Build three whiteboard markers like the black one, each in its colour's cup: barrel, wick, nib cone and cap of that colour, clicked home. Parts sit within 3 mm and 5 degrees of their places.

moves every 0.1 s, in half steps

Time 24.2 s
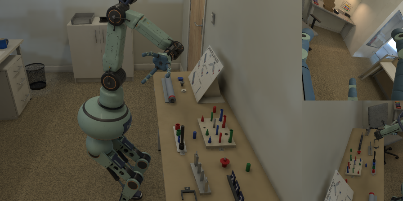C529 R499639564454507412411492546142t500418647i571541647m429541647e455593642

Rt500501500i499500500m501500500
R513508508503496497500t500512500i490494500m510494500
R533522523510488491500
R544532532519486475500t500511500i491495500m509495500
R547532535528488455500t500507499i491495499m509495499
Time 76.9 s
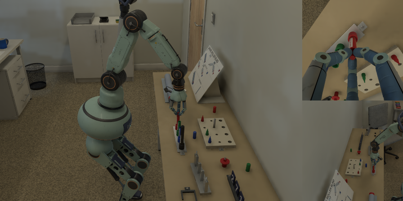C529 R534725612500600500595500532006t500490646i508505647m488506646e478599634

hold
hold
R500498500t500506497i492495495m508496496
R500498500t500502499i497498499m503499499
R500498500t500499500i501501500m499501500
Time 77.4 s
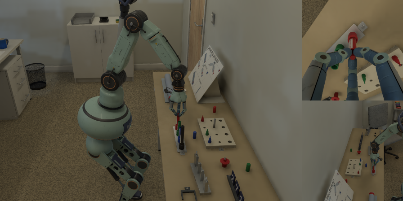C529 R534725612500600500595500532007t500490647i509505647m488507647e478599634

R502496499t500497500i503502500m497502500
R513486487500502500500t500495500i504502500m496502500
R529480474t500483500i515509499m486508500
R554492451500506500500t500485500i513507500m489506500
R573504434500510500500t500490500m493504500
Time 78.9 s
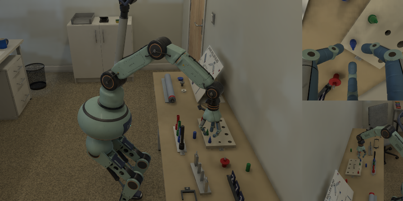C529 R575733576500600500599500515038t500473647i523513647m477513647e508628612

hold
hold
hold
R501516502t500505500i496498500m504498500
R501532504
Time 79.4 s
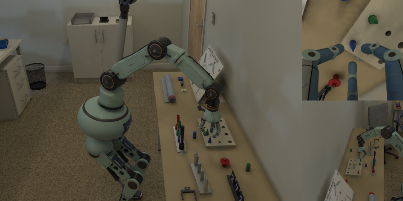C529 R575734576500600500599500515037t500474647i523513647m477513647e509628612

R501538502t500505500i496498500m504498500
R500538500t500505500i495497500m504498500
R500534500t500505500m504498500
R500528500t500505500i496497500m504497500
R500516500t500505500i495497500m504497500
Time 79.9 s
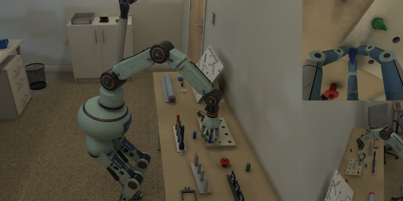C529 R575744576500600500599500515020t500483647i516509647m483509647e512632611

Rt500505500i495497500m504497500
Rt500505500i495497500m505498500
Rt500505500i495497500m505498500
Rt500505500i495497500m505497500
Rt500502499i498499499m502498499
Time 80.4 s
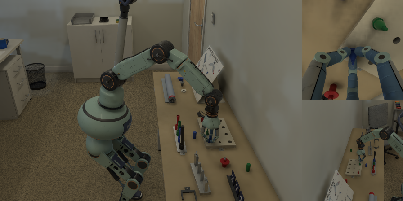C529 R575744576500600500599500515010t500488648i511506648m488507648e512633611

Rt500509495i488494493m512493493
Rt500516490i479488485m521488485
Rt500521486i474485479m527485479
Rt500520487i475485480m526485480
R500496500m525485481
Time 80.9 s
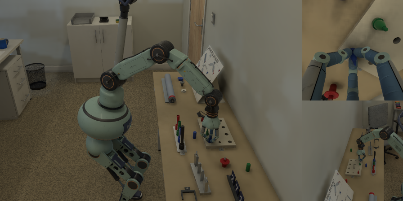C529 R575744576500600500599500515006t500490645i509505646m489507646e512633611

R500480500t500518489i476486482
R498458501
R492434501500498500500
R480424502500496500500
R452430507500494500500
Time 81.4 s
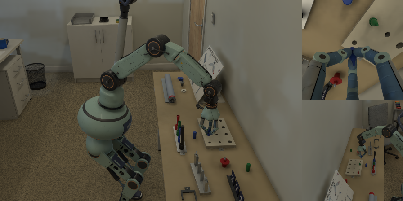C529 R573731576501600500599499516006t500490646i509505646m489506646e507625613

R423446514501494502500
R405462518501494502500
R402472517501494502500
R402478515501494502500
R408482515501496502500
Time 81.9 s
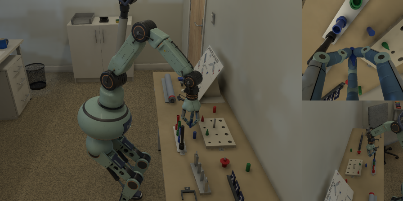C529 R546720581501600500597500522006t500490646i510505646m489506646e489608620

R422486513
R444494510501498502500
R472498505
R492500501
Ri476488482
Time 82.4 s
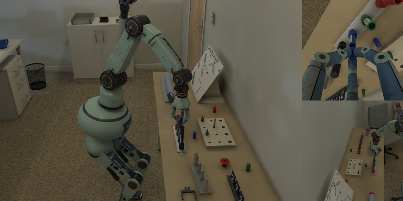C529 R536718582500600500597500524006t500490646i510505646m489506646e481603624

hold
hold
R499508498504500494500
R497518497509500489500
R497520499508500491500
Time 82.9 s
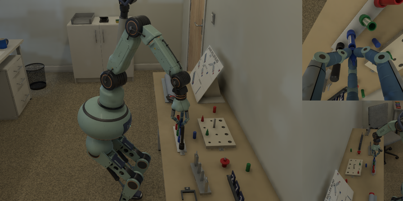C529 R536721582505600504597494523006t500490646i510505646m489506646e481603623

R500518500
R502518499499500498500
R500518500
R500516500
R500516500
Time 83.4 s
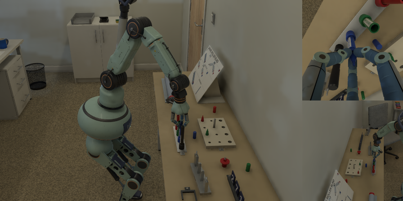C529 R536724582506600504597493523006t500490645i509505645m489506646e483604621

R499522503
R499528503t500519489i476486483
hold
R498526501
R498514501
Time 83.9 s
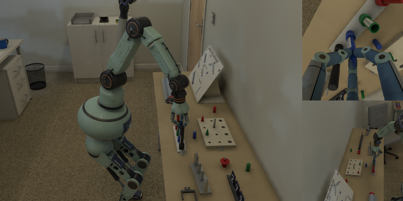C529 R536725582507600504597492523005t500490645i509505645m490506645e483604621

R498504501
R500502500
R501502502
hold
hold
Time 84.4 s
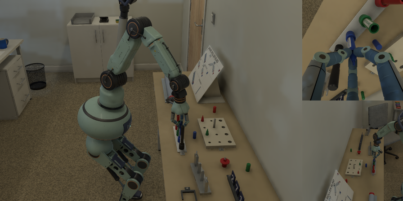C529 R536724582506600504597493523006t500490646i510505646m489507646e482604622

R500502500t500515491i480490487m519489487
R500500500t500505497i493496496m507496496
Rt500499500i501500500m499500500
R500494500t500497500i503502500m498501500
R500472500t500495500i504502500m496502500
R503448501t500483500i514509500m486508500
R518440511
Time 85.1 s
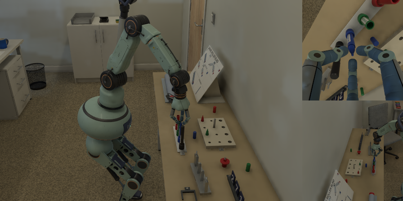C529 R537717583506600504597493523026t500478646i518509646m481511646e480602624

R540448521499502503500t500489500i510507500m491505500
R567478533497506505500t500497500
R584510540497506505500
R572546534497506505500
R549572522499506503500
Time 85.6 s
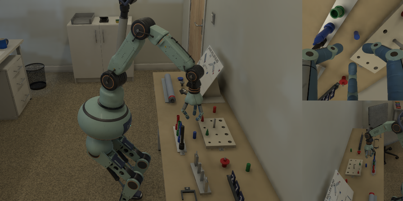C529 R554718591501600502598498519041t500471646i525514646m475514646e488606625

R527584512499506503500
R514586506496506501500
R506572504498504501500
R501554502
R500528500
